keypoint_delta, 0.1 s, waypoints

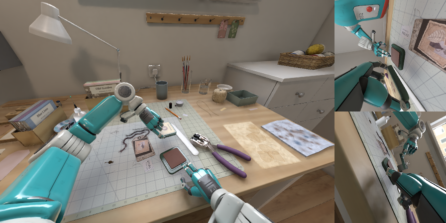R 74 330 147, -4 91 41, -46 -38 80, 16, tips 38 54 56, 15 84 75, 3 75 82, -5 21 46, -12 22 48. L -25 267 289, 52 80 31, -49 -2 87, 42, tips 9 5 80, 13 -65 78, 4 -30 41, -6 -28 37, -14 -28 34. Camera 330, 0 55 84, 100 0 0

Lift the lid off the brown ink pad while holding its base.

R500500500498499503502503496t499500500i500501500m500500500r500499504l501501497 L495535511503501488493499516t504469497i499529495m500500500r500500500l500501500
